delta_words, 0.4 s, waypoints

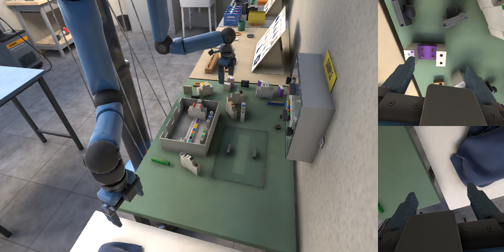R -230 606 339, 0 100 0, -45 0 -89, 94. L 148 651 1098, -1 100 -1, -59 -1 -81, 94. Base. Camera 738, -6 67 74, 100 8 0

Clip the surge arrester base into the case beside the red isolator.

R right 0 L right 19 down 7 away 25 tipaway 1 ccw 8 B500500500
